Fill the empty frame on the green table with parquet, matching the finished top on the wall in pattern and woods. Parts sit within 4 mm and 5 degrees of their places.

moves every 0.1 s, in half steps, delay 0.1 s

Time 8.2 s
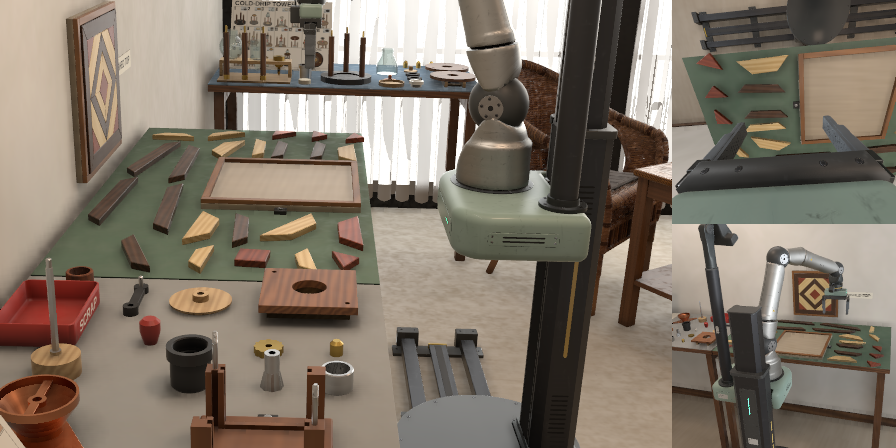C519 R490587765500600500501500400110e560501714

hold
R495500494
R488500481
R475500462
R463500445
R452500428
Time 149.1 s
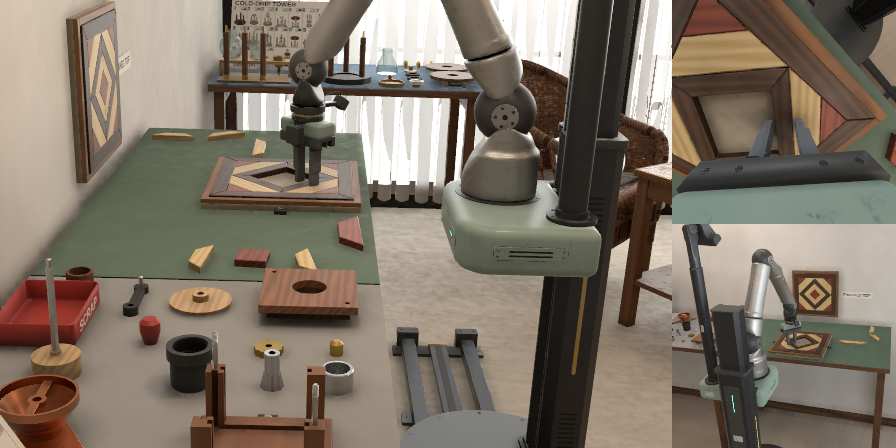C519 R492637702501600500572500430030e545506689

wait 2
R500488500
R500478498500500500505
R497474490500498500500
R490476477500496500500
R482484456500492500500
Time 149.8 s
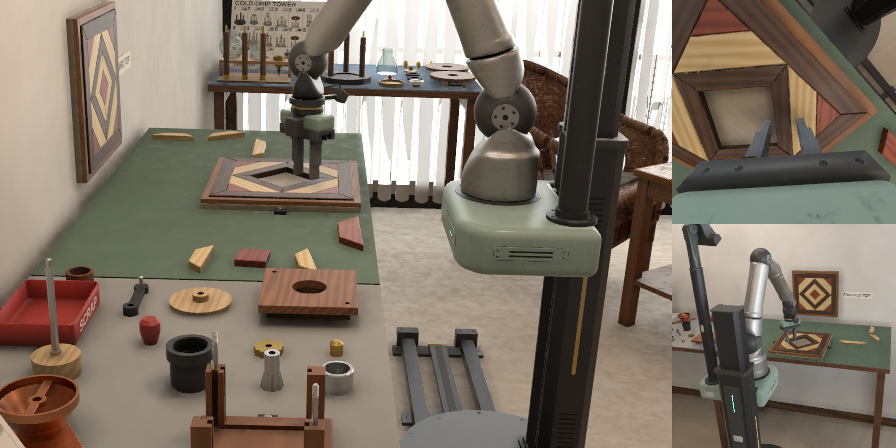C519 R491632699500600500573500431035e549505688

R473494435500488500500
R463498413500482500500
R459498398500478500500
R455498394500478500500
R455500394500478500500e467516459
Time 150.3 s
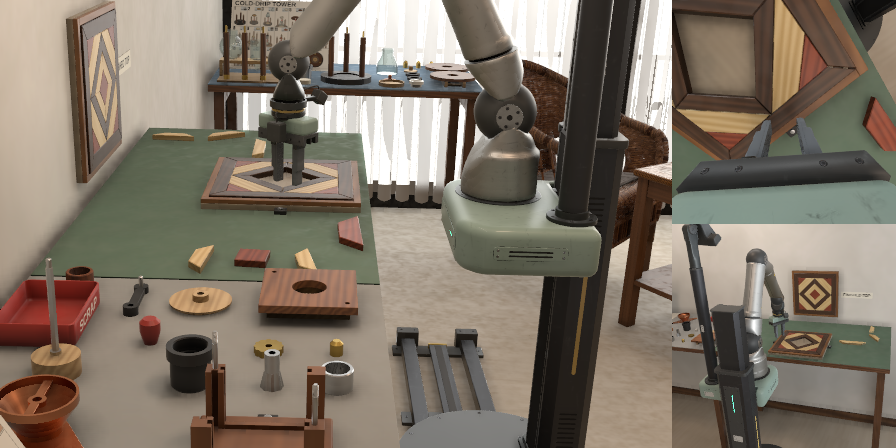C519 R481630675501600501583500445035e543507680

R455500392498478500500e466520457
R455502392498478500500
R455502394500478502500
R457504394500478502500
R457506394500478500500
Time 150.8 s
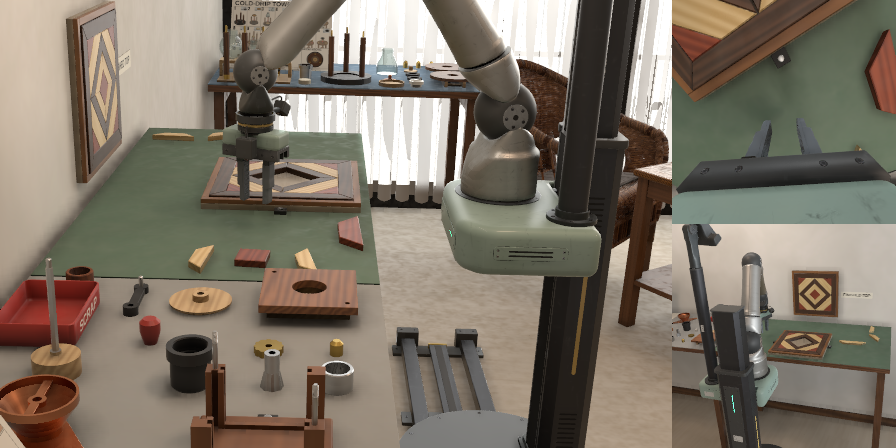C519 R467631643500600501594500466035e533514669

R455506394498478500500
R455508392498478500500
R457508394500478502500
R460510404500480502500
R465510417500482500500
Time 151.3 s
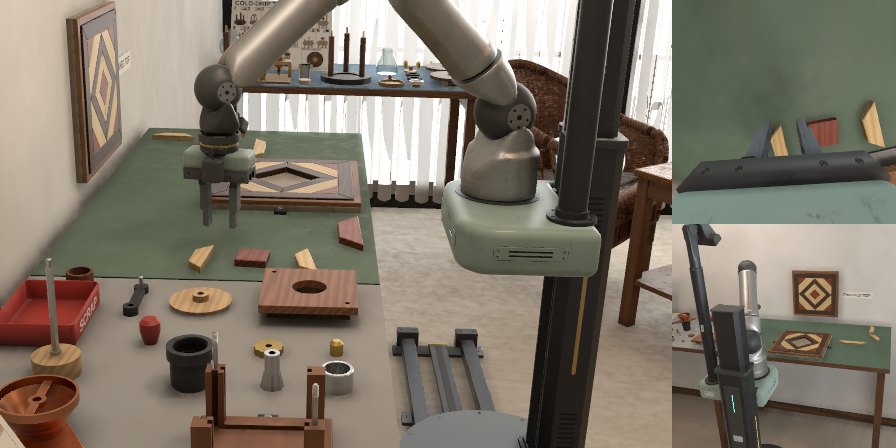C519 R455633614501600501599500486035e522526656

R471508437500486500500
R482506454498490502500
R490502475
R495502488
R498502496500500500500
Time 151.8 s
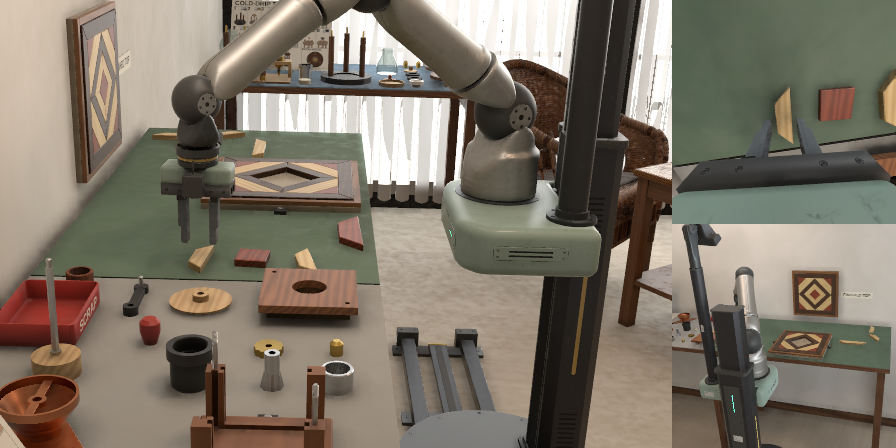C519 R452634606500600500600500492035e518533650

hold
hold
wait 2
R500512500
R500524500
R500526500
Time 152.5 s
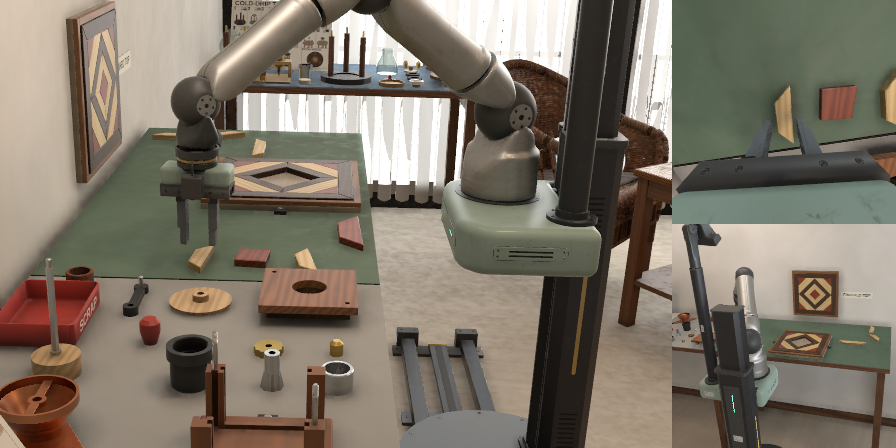C519 R451636606500600500600500492035e517535650

R500520500
R500516500
R500510500
hold
hold
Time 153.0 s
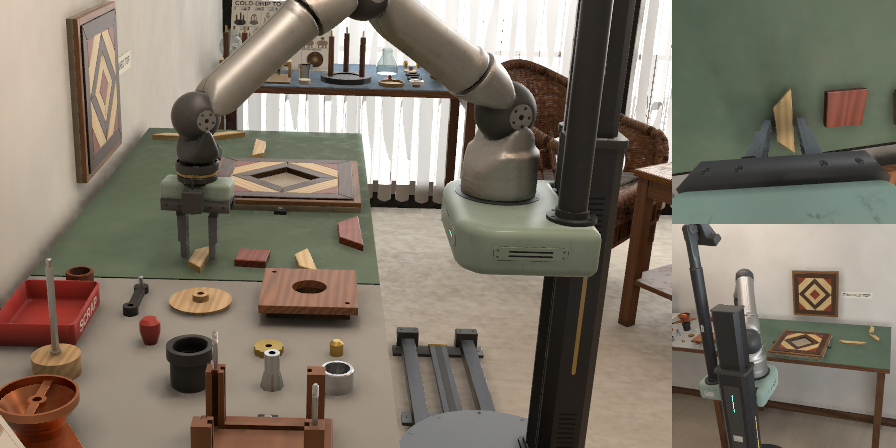C519 R451641606500600500600500492035e516536649

R500500500500500500465
hold
hold
hold
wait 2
R500482500
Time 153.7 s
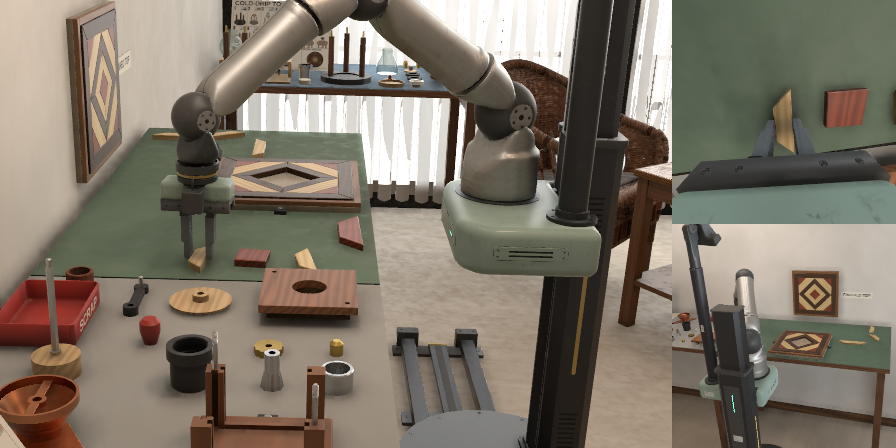C519 R451641606500600500600500492024e516536649

R502464502
R505456510500502500500
R508460525500504500500
R516476548500508500500
R524490570500512500500
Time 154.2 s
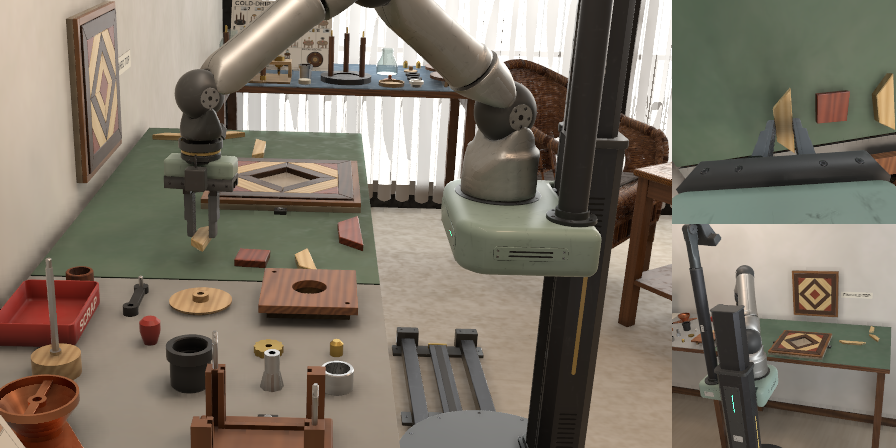C519 R454631611500600500599500488024e520529654

R530496591500518498500
R535494605500522498500
R538496614500522500500
R540498614502522500500
R541500612502522498500
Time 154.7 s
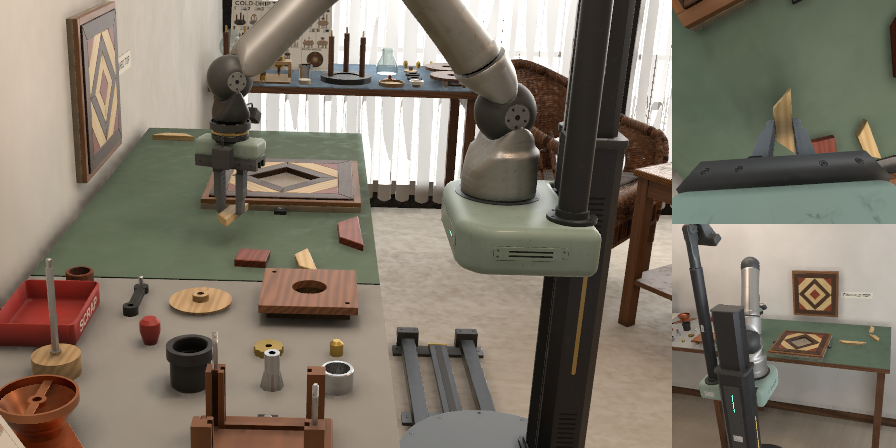C519 R463631640500600500595500469024e530516667

R539500612500522498500
R538500614500522500500
R539502612500522500500
R539502612500522500500
R538504614500520498500
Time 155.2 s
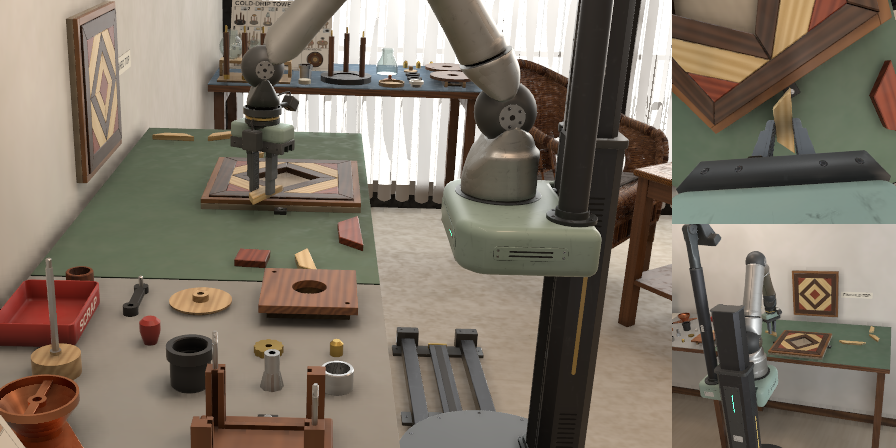C519 R474631671500600500586500450024e539509680

R539504612502520498500e524488528
R539506610502522500500e520490526
R535506601500520500500
R530506591500518500500
R524506568502512500500
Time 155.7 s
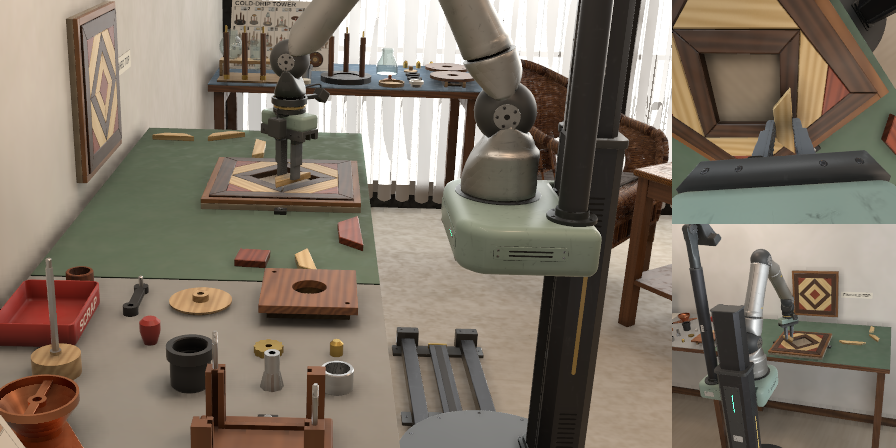C519 R485633702500600500574500433024e544507688

R516502546502508500500
R508500527500506498500
R505500512
R502502504
hold
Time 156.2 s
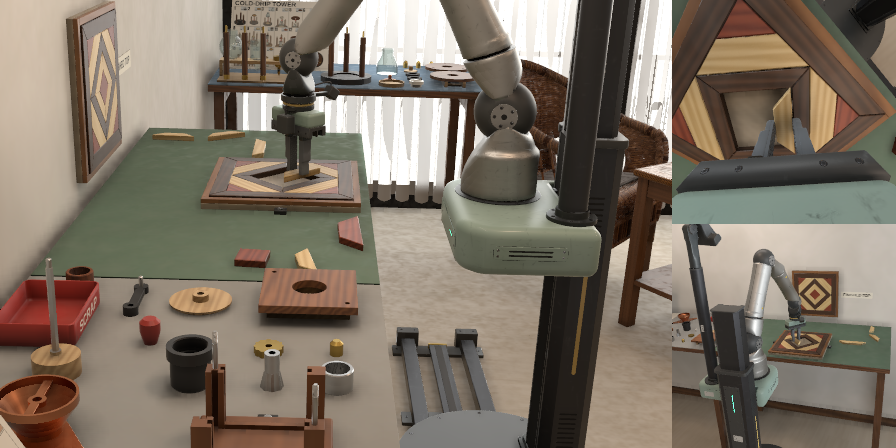C519 R487633707501600500572499431024e544507691

R500500500
hold
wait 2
R500502500502500498500
R500506500508500495500
R500510500511500491500
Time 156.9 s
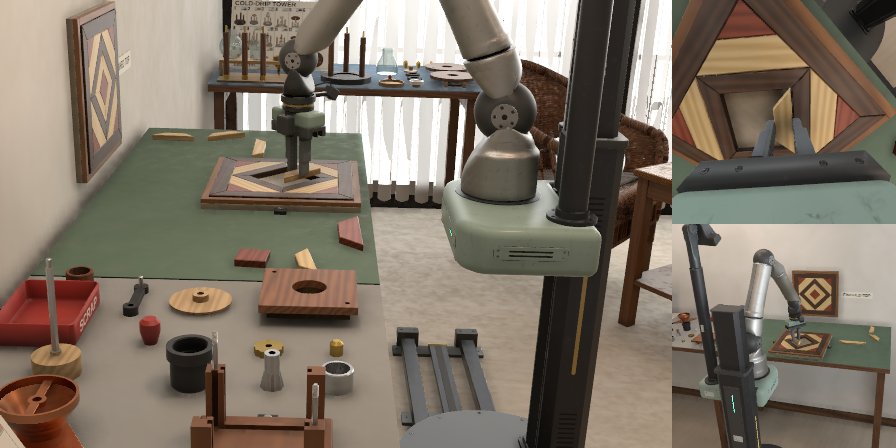C519 R487634707504600504572500431024e543507690

R498508498511500491500
R496504496506500495500
R497504492500500498500
R499506494494500505500
R500508498489500509500
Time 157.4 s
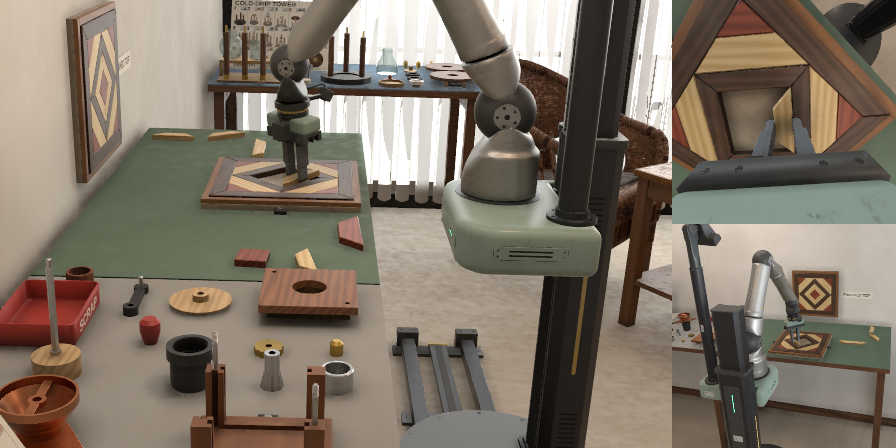C519 R486636706506600506572500431024e540508688

R502508502489500511500
R500508500493500507500
R502504500498500504510
R502500498498500500506
hold
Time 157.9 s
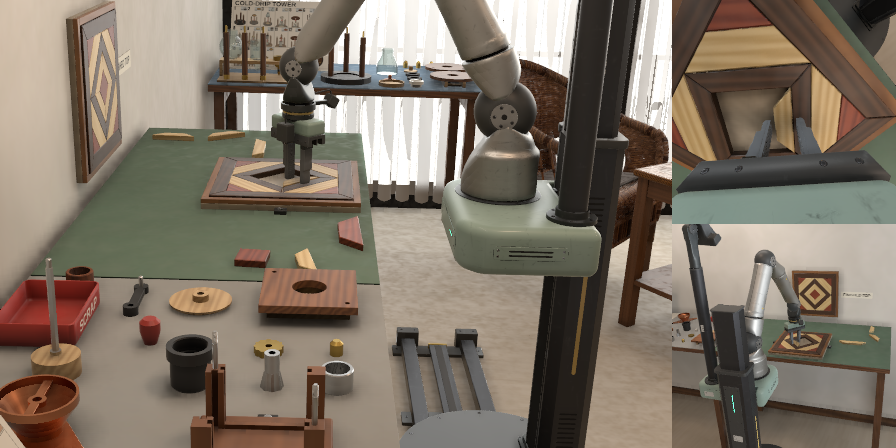C519 R487637706500600500572500431031e542508691

R500500500500500500500
hold
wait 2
R500484500
R500466500
R500458500
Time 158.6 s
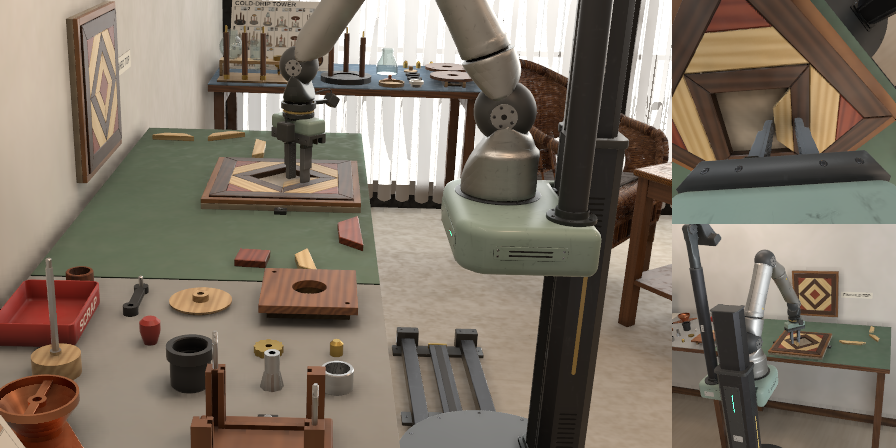C519 R487634706500600500572500431030e545506691

R500464500
R500478500
hold
hold
hold
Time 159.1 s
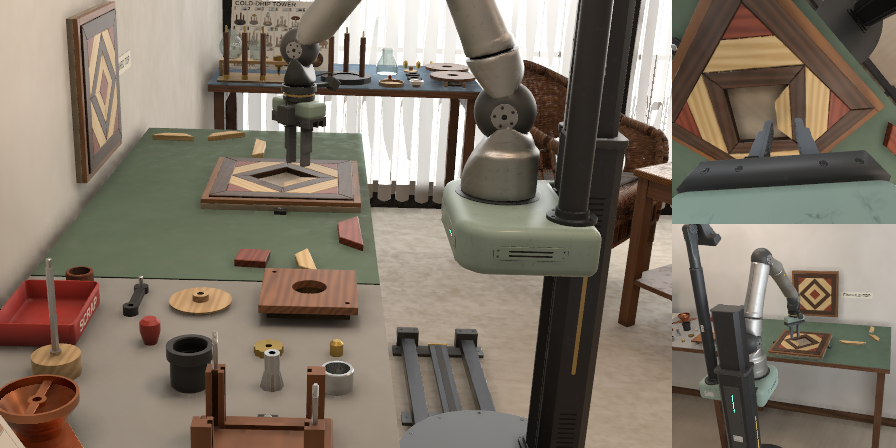C519 R487628706500600500572500431030e548505690

B500498500
B500491500
B500481500
B500471500
B500462500
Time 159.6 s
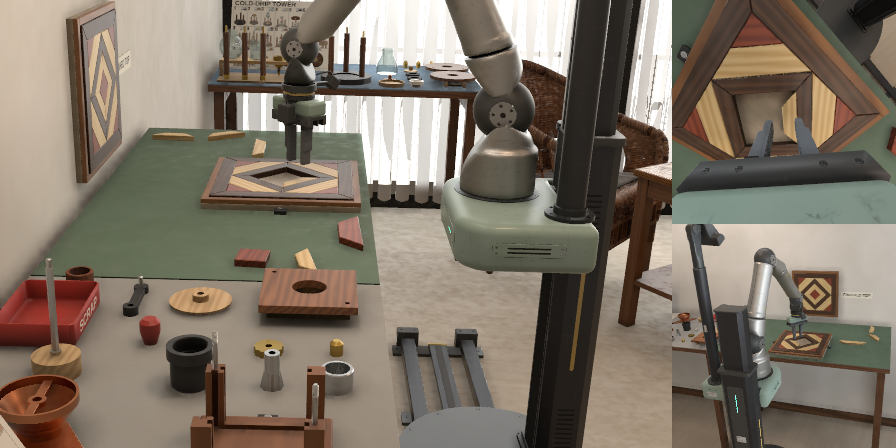C519 R487628714500600500572500431030e548505697

B500454500
B500447500
B500442500
B501438500
B501435500
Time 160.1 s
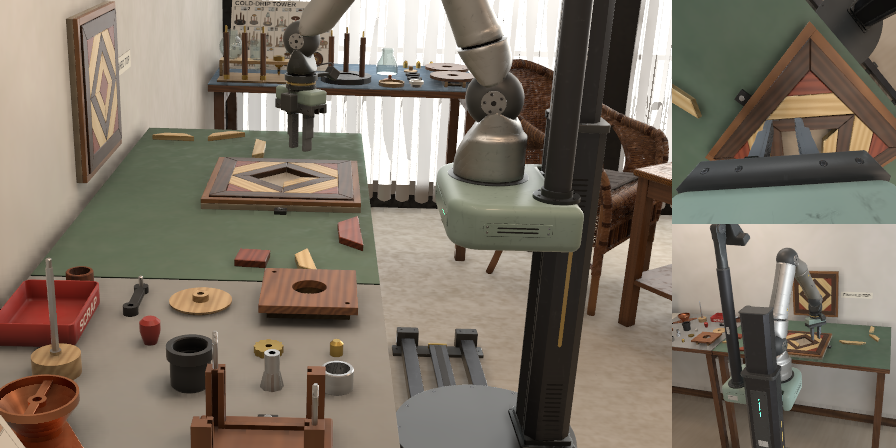C519 R487628744500600500572500431030e548505727

B500433500
B500434500
R498500500 B500436500
B500440500
B500444500
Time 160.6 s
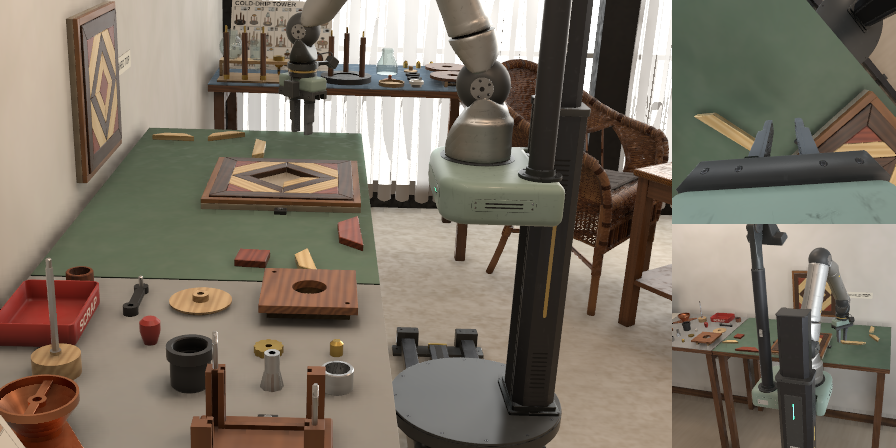C519 R486628780500600500572500431030e547505763

B500450500
B500457500
B500466500
B500475500
B500484500
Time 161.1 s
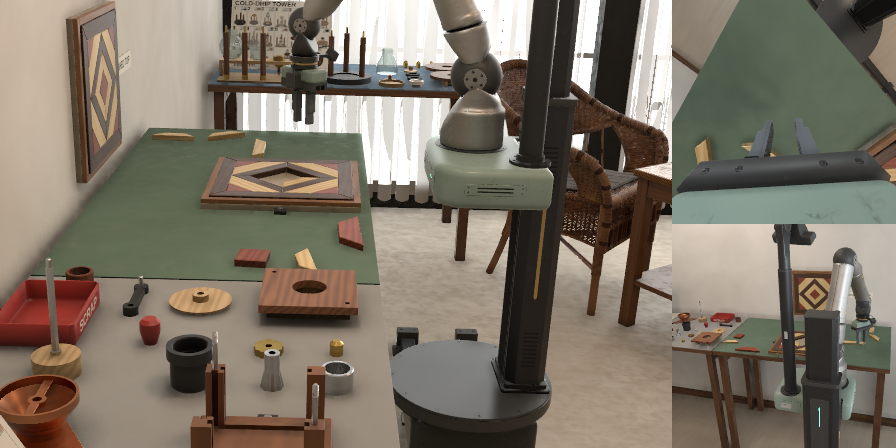C519 R486628802500600500572500431030e547505785

hold
hold
hold
hold
hold
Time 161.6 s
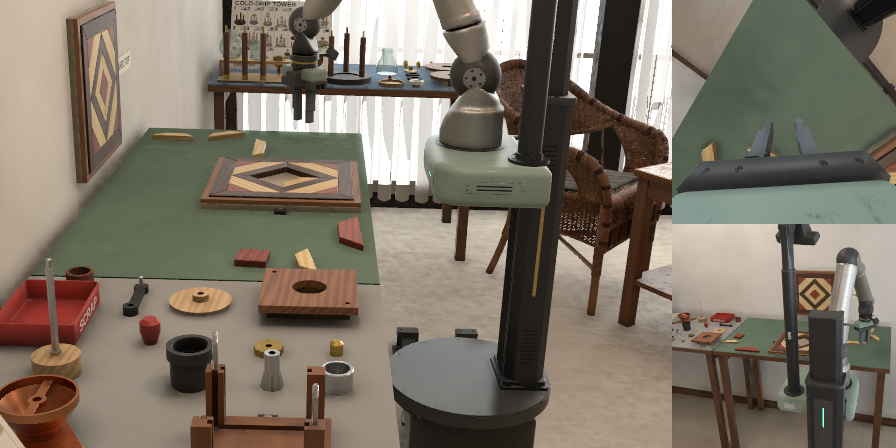C519 R486628803500600500572500431030e547505787

hold
R486500501500504500505
R468500501500508500500
R446500503500514500500
R425500506500520500500
R403502506500528500500
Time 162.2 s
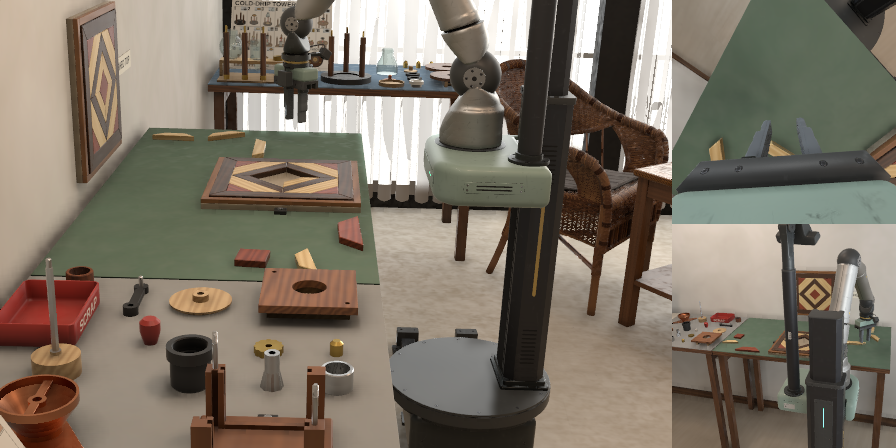C519 R477628804500600500566500425035e539509787

R389502506500534500500
R385500508500534500500
R385502508500534502500
R385506508500534502500
R385508506500536500500
